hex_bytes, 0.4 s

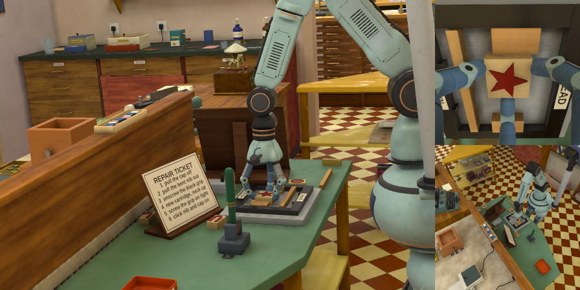R 85 599 1662, -2 100 -5, -65 2 76, 49, tips 0 -33 146, 30 17 146, -25 15 146. Base. Camera 650, -2 26 96, 100 8 0

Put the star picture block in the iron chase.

800800800800800800A4680077982588D89382B7C782580A800800800
